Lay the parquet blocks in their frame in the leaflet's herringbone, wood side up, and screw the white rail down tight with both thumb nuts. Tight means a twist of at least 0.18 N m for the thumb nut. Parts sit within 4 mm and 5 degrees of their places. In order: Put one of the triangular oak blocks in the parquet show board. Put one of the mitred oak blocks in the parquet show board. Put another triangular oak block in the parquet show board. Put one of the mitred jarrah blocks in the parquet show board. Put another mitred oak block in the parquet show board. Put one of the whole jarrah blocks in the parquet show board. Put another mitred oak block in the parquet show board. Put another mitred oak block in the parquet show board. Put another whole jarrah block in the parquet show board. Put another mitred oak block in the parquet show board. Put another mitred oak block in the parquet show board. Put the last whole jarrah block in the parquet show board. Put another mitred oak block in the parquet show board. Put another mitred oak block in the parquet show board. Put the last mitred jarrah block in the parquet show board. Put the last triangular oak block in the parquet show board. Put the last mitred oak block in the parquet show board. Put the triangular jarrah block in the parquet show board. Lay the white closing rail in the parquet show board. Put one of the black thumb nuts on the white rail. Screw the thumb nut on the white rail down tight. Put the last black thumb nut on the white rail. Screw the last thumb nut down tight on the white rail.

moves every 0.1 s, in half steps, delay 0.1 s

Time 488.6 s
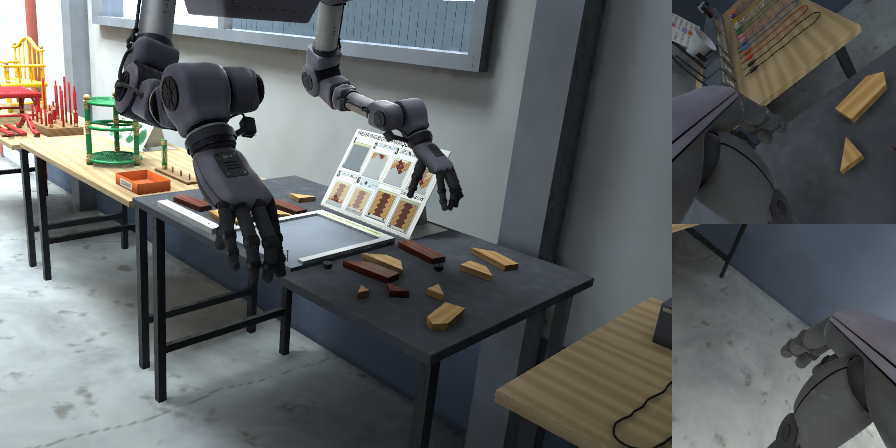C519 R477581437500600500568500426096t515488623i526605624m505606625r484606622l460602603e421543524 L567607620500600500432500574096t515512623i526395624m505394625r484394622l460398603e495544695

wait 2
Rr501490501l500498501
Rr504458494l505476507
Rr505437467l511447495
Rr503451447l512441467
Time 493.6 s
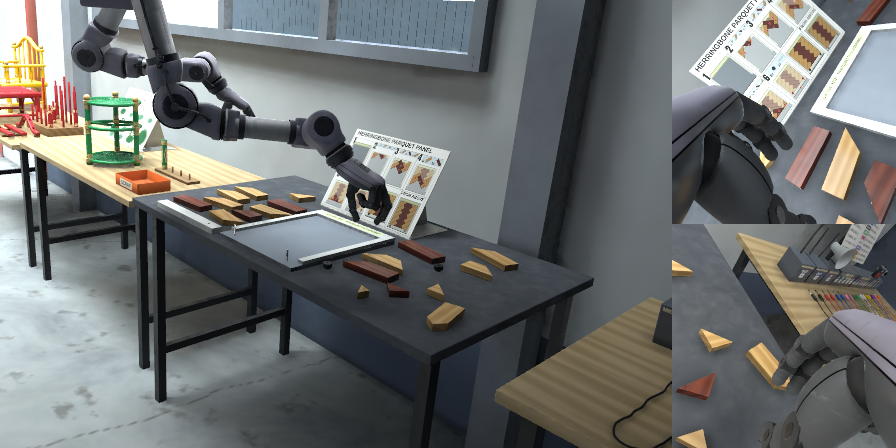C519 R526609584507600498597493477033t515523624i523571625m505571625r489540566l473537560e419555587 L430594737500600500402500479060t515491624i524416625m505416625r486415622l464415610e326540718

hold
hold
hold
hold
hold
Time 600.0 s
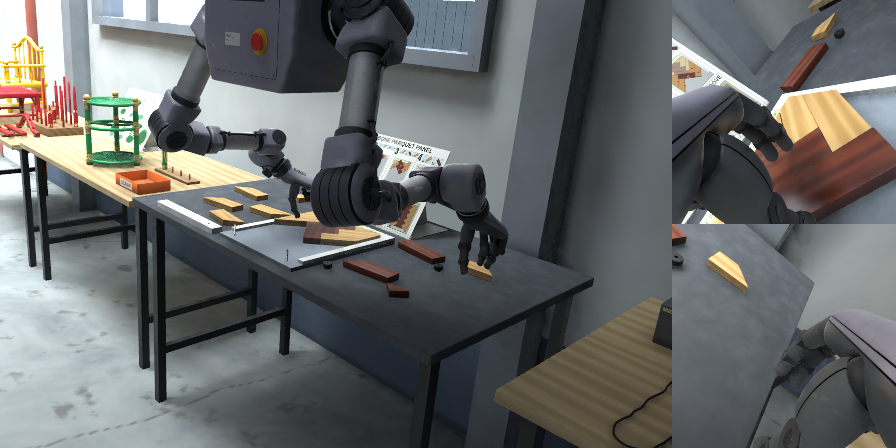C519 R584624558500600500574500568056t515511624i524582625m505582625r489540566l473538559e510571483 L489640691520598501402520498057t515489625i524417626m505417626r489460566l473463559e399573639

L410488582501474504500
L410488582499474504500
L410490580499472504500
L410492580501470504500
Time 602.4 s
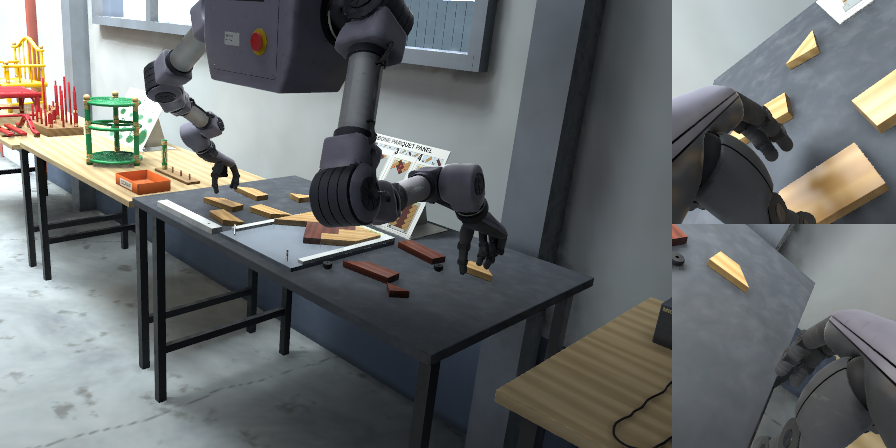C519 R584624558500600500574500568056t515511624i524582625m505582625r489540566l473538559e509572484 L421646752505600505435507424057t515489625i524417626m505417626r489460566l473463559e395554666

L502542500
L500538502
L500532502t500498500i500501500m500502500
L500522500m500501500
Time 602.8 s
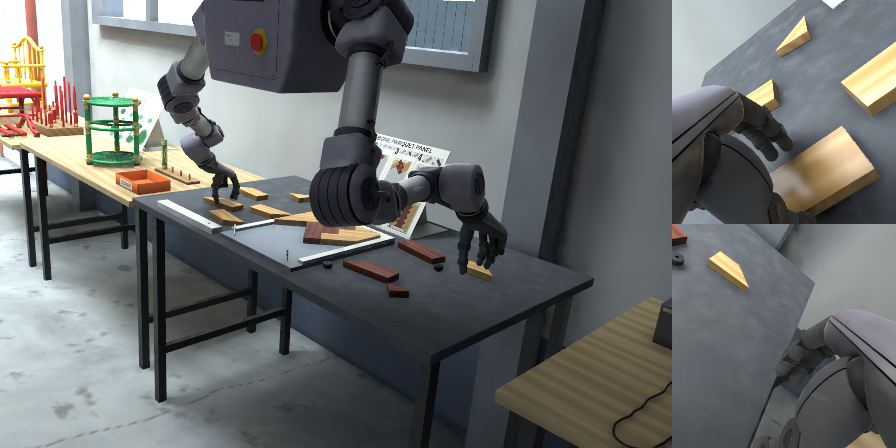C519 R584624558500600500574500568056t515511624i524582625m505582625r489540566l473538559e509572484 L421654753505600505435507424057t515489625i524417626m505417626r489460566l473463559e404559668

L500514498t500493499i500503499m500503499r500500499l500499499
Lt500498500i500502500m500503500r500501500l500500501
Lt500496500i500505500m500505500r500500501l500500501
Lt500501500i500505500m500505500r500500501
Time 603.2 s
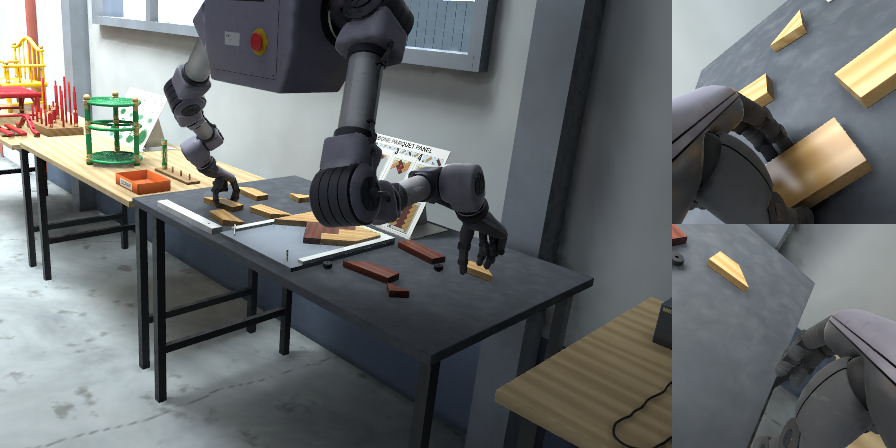C519 R584624558500600500574500568056t515511624i524582625m505582625r489540566l473538559e509571484 L421656752505600505435507424049t515485624i523421625m505421625r489460566l473463560e406560669

Lt500501500i500505500m500505500
Lt500495500i500501500m500502500r500500499
Lt501486499i500503500m500503499r500500497l500500498
Lt501479497i500506499m500506498
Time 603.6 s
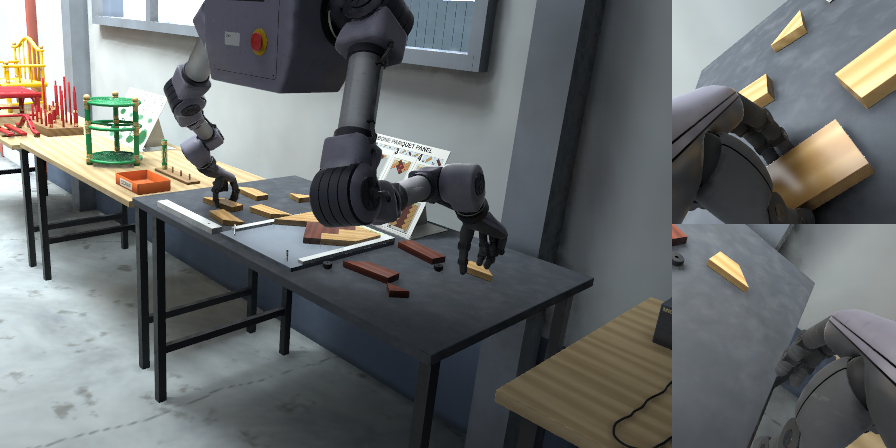C519 R584624558500600500574500568056t515511624i524582625m505582625r489540566l473538559e509571484 L421656752504600505435507424046t515484625i523423626m505423626r489460565l473463559e406560669

L500498502i499508498m500508497r500500497l500500497
L498490502t501480496i499511498m500511497r500500497
L498478502r500500497l500500498
L496462501r500500497l500500498
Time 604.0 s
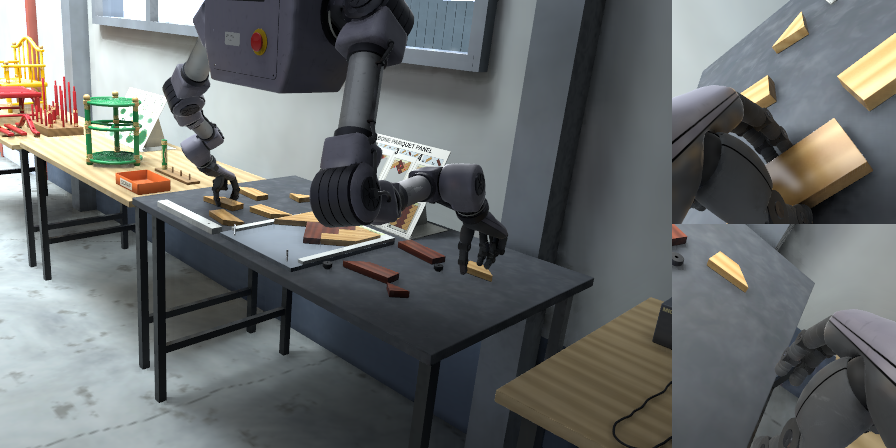C519 R584624558500600500574500568056t515511624i524582625m505582625r489540566l473538559e509571484 L421654753504600505435507424044t514483624i523423625m505423625r489460561l473463556e403559668

L504452497500498500500t502480496r500500497l500500498
L530458486500492500500
L559472472500486500500r500499498l500499498
L575482460500482498500
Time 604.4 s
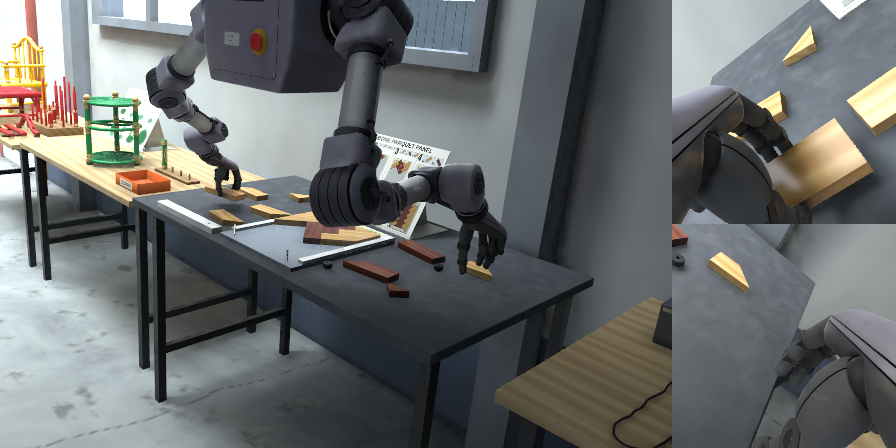C519 R584625558500600500574500568056t515511624i524582625m505582625r489540566l473538559e509571484 L426645750503600505440506421044t514483625i523424625m505423625r489460558l473462554e393556661

L577482458502482498500
L573482456502482500500r500499499l500499498
L583484443500476500500
L597484425500470498500
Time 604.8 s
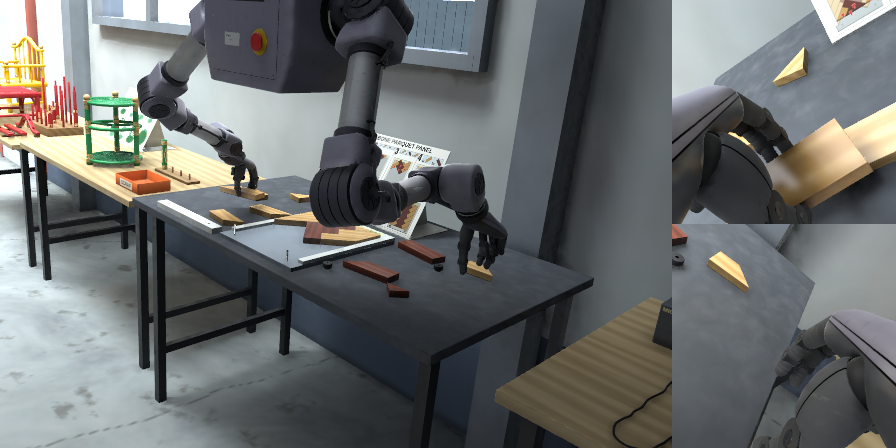C519 R584625558500600500574500568056t515511624i524582625m505582625r489540566l473538559e509572484 L443641740503600505452506413044t514483625i523424625m505423625r488458557l472461551e392563651

L601486406502468498500t503480496m500510498r500499499l500499499
L593490397502466500500
L579496393500468500500
L572502388500468500500
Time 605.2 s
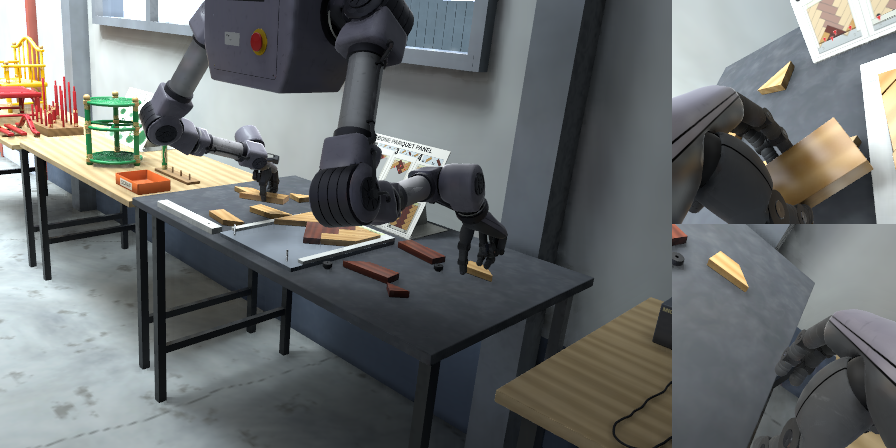C519 R584624558500600500574500568056t515511624i524582625m505582625r489540566l473538559e509572484 L463639718502600507474507404044t515483625i523423625m505424625r488457556l472460550e402577631

L560508387500470500500
L547512397500476500500
L530510419498482500500
L519508443498488500500
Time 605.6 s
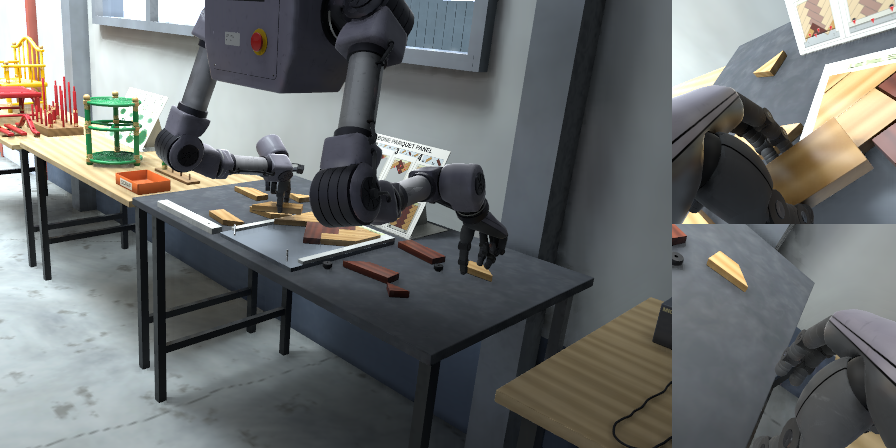C519 R584624558500600500574500568056t515511624i524582625m505582625r489540566l473538559e509572484 L473641696501600507493507400044t516483625i523423625m505424625r488457556l472460550e418584606

L510504470500494500500
hold
L500502500
hold
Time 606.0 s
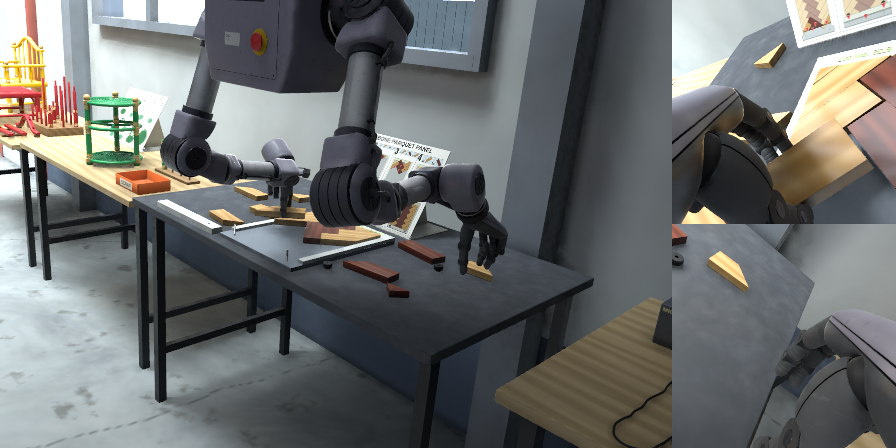C519 R584624558500600500574500568056t515511624i524582625m505582625r489540566l473538559e509571484 L474642692500600507496507400044t516483625i523423625m505424625r488457556l472460550e421585602

hold
L500516500498502500500
L502540500498504500500
L502548498
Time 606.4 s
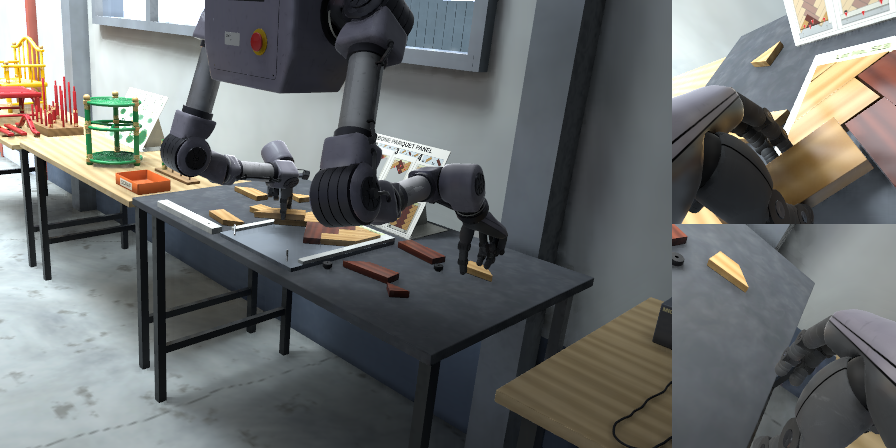C519 R584624558500600500574500568056t515511624i524582625m505582625r489540566l473538559e509571484 L474646693500600506494506400044t516483625i523423625m505424625r488457556l472460550e421585603

L502542498t500482496i499509499m500509498
L502530500t500492499i500504500m500504499
L502520502t501500500i500500499m500501500
L502510500t501500500i500499500m500499500
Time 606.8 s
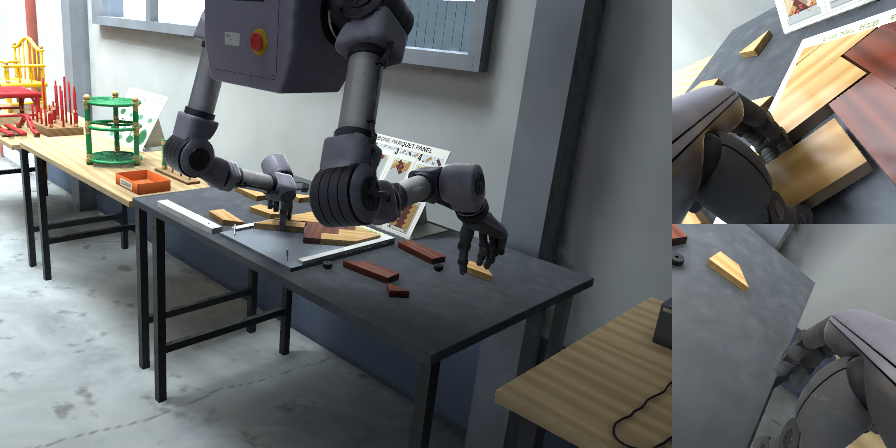C519 R584624558500600500574500568056t515511624i524582625m505582625r489540566l473538559e509571484 L475653692500600506494506400046t515484625i523423625m505423625r488457556l472460550e423585604

Lt501500500i500499500
L500498498512500500500t500501500i500499500m500499500
L499492496526500499500t500502500i500498500m500498500
L499492492532500498500t500504500i500496500m500495500
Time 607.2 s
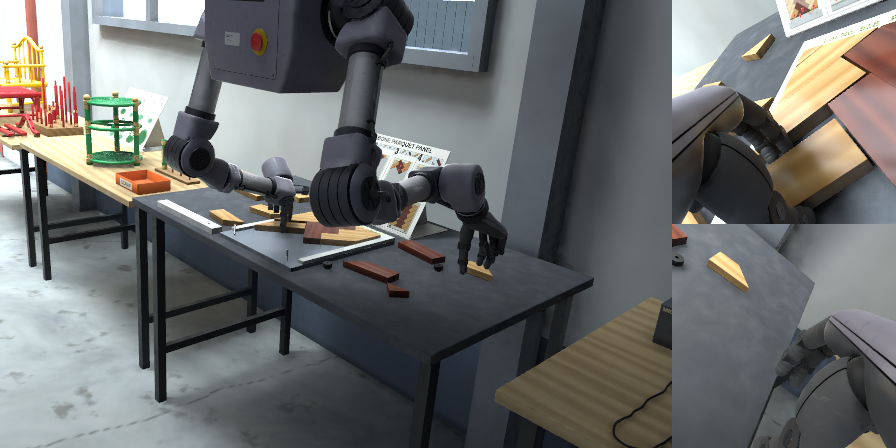C519 R584624558500600500574500568056t515511624i524582625m505582625r489540566l473538559e509571484 L475652692501599516494516401050t516486625i523421625m505421625r488457556l472460550e422585601

L499494494530500498500m500496500
L501496506520500497500i500499500m500498500r500502504l500502504
L502498518r500503506l500501504
L501498526t499500500r500502507l500501505
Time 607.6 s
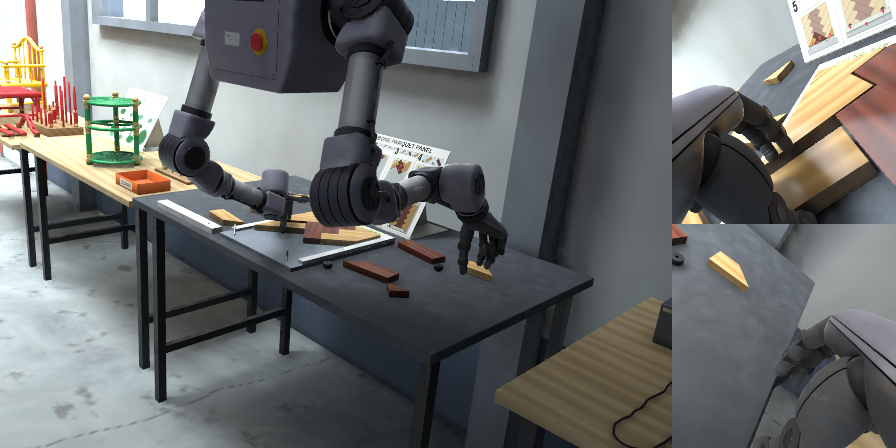C519 R584624558500600500574500568056t515511624i524582625m505582625r489540566l473538559e509571484 L475651694502595530495530405056t516489625i524418625m505418625r489460560l473461554e421584600

L501500526r500500505l500501504
L501500520
L500500512t500499500
L501500506l500500501
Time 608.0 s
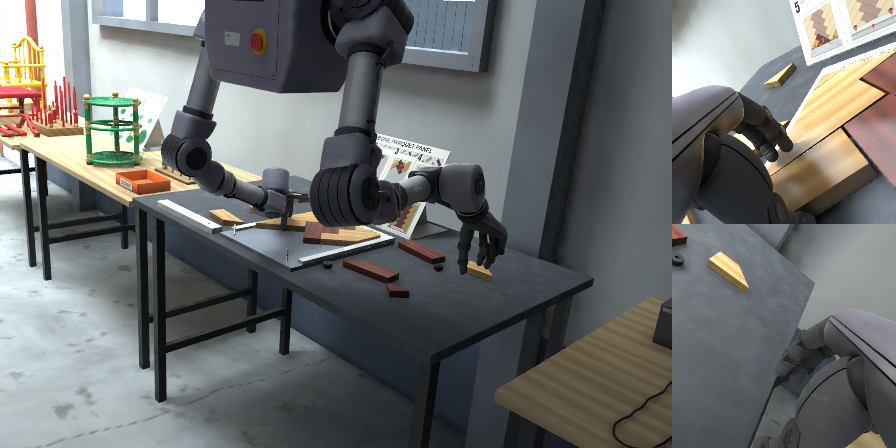C519 R584624558500600500574500568056t515511624i524582625m505582625r489540566l473538559e509571484 L475651698502595530495530405056t515489625i524418625m505418625r489460564l473462557e421585604

hold
L500500502502500500500
hold
hold
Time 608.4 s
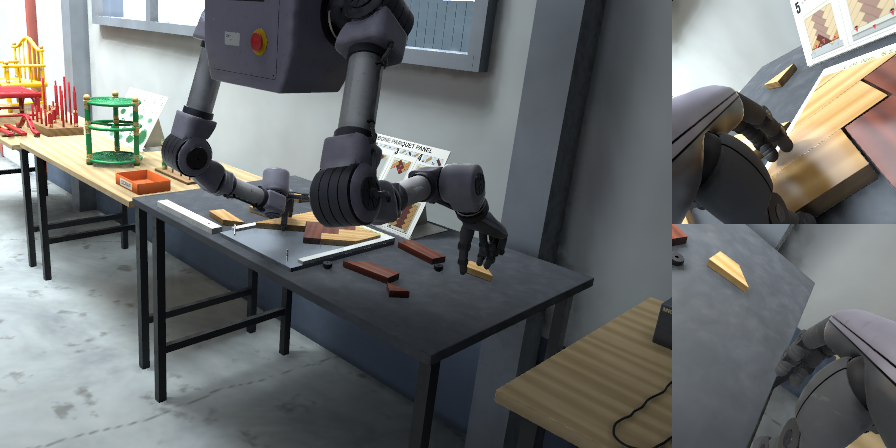C519 R584624558500600500574500568056t515511624i524582625m505582625r489540566l473538559e509571484 L475651698502595530495530405057t515490625i524418625m505418625r489460564l473462558e421585604

L500492498
L499480496498500500500t501498500
L499458496488500502500
L498446500480502503500t500500499i500499500m500499500
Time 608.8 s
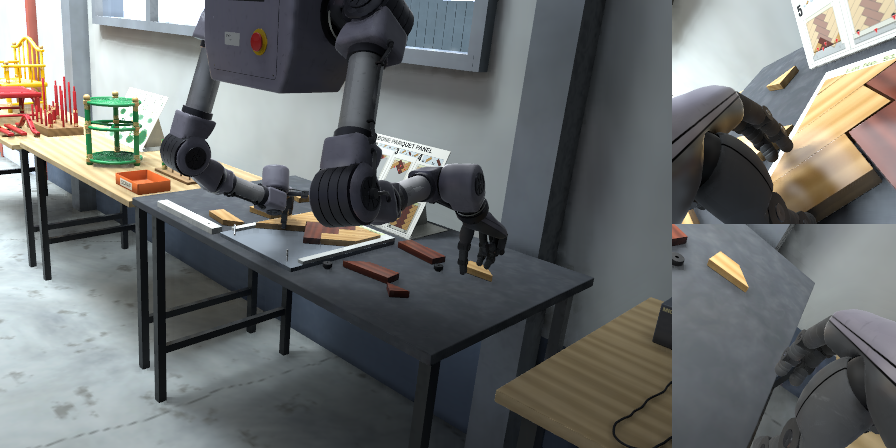C519 R584624558500600500574500568056t515511624i524582625m505582625r489540566l473538559e509571484 L475647698502596527495527404055t515488625i524418625m505418625r489460564l473462558e420585603

L491456523482512502500t500501500r500500501l500500501
L478476549488524502500
L466486577490536501500
L460490596490544503500r500500501
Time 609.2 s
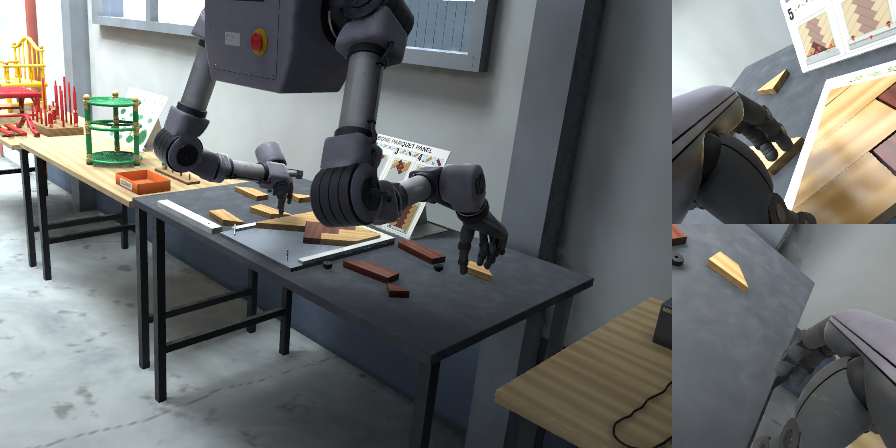C519 R584624558500600500574500568056t515511624i524582625m505582625r489540566l473538559e510571483 L471640707504599516478516404057t515489625i524418625m505417625r489460565l473462559e410582615

L459494604490546503500
L459500602490546503500
L464506592492542503500
L468508581494536503500
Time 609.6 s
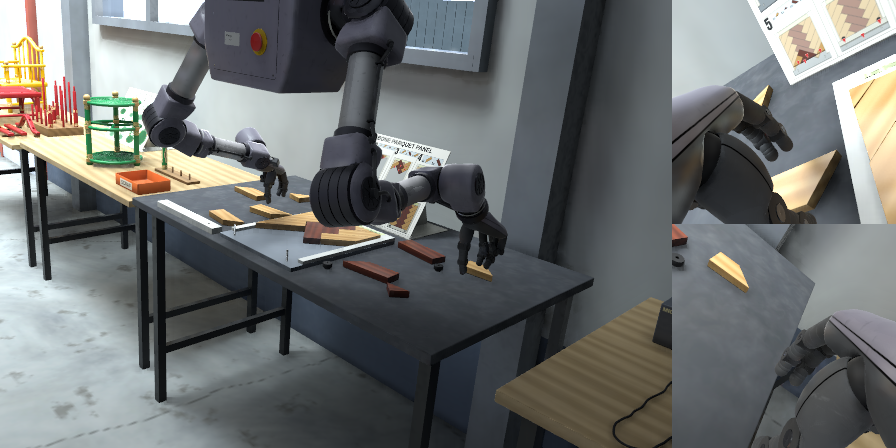C519 R584625558500600500574500568056t515511624i524582625m505582625r489540566l473538559e509571483 L462640728505600508447509416057t515489625i524418625m505417625r489460566l473462559e399572642

L477508557496524503500
L485506536496516503500
L494504515
L499502504500502500500
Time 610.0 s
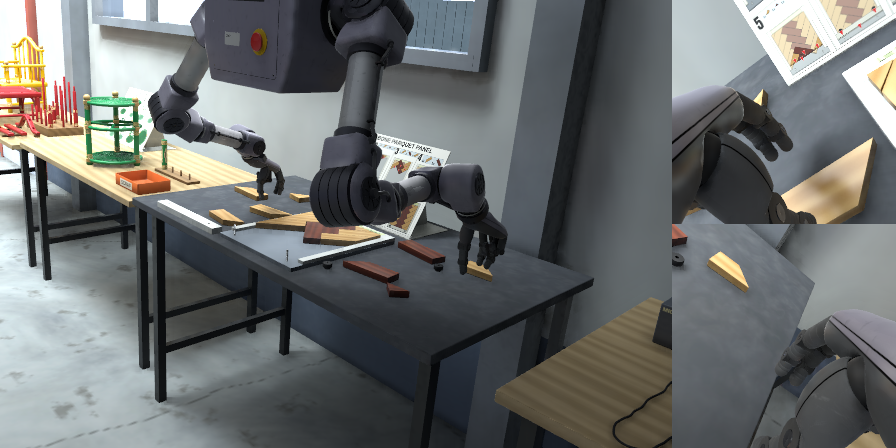C519 R584624558500600500574500568056t515511624i524582625m505582625r489540566l473538559e509571484 L459641737504600505436507423057t515489625i524418625m505417625r489460566l473462559e400569651

hold
hold
L500500500
hold
L500512500
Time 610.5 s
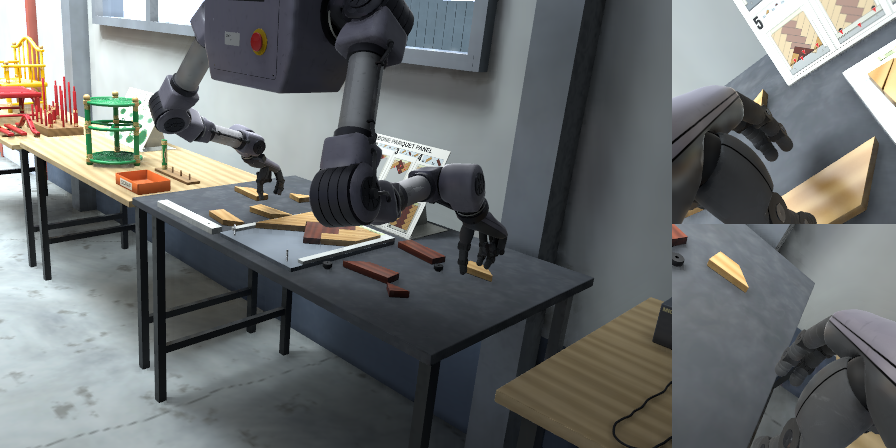C519 R584624558500600500574500568056t515511624i524582625m505582625r489540566l473538559e509571484 L459642737505600505436507424057t515489625i524418625m505417625r489460566l473462559e400569651

L498536500
L498548498
L500546498
L498538500
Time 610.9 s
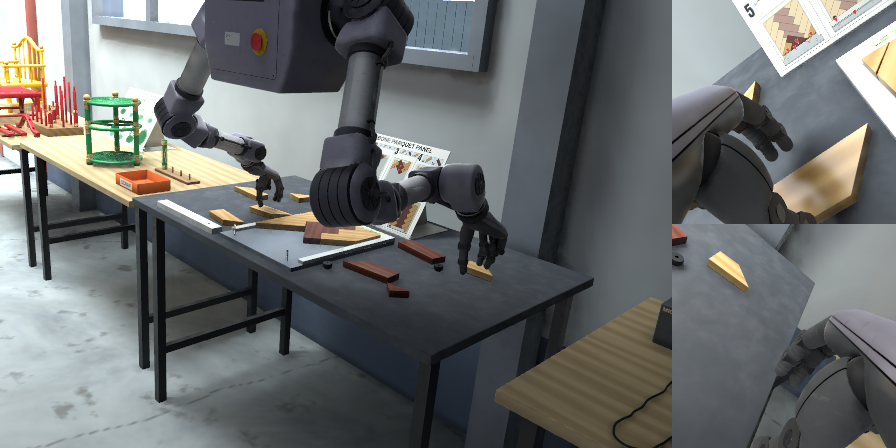C519 R584624558500600500574500568056t515511624i524582625m505582625r489540566l473538559e509572484 L459650737505600505436507424057t515489625i524418625m505417625r489460566l473462559e406573650

L500528500
L500522500t500497500i500502500m500503500
L500516500t500495500i500503500r500500499
L500510500t500499500i500501500m500501500r500501500
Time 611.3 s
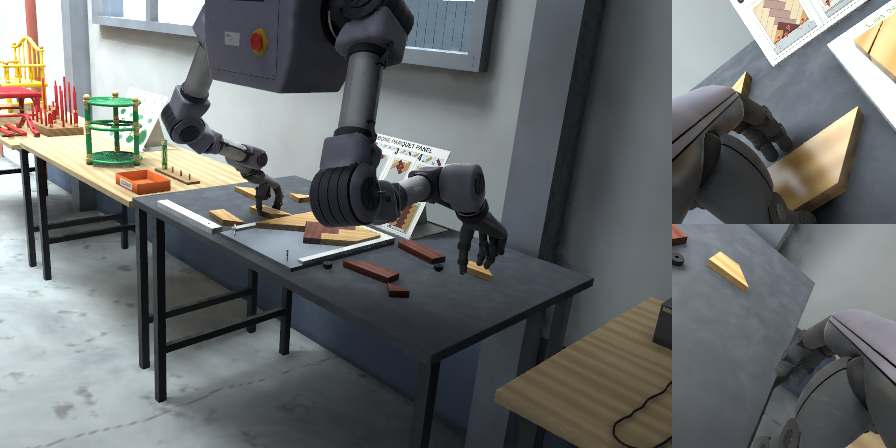C519 R584624558500600500574500568056t515511624i524582625m505582625r489540566l473538559e509571484 L459655737505600505436507423053t515487625i524419625m505419625r489460566l473462559e409575650

Lt500498500i500503500m500503500
Lt500496500i500505500m500505500
Lm500505500
Lt499500500i500504500m500505500r500499500
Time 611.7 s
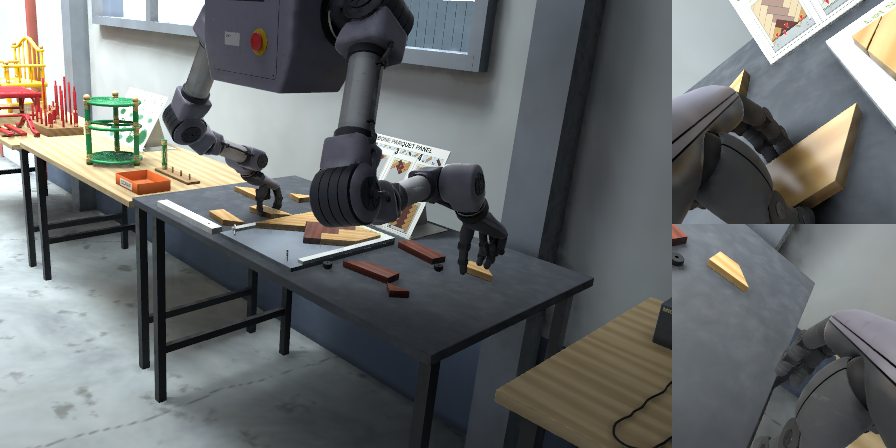C519 R584624558500600500574500568056t515511624i524582625m505582625r489540566l473538559e509571484 L459656737505600505436507423047t515485625i523423625m505423626r489460566l473462559e410575650

Lt500493499i500502500m500503499r500499499
Lt501485497i500505499m500505498r500500497l500500498
Lt502479496i499507499m500507498r500500497
L500494502t501482497i499508499m500508498r500500497l500500497
L500486502t501481497i499511499m500511498r500500497
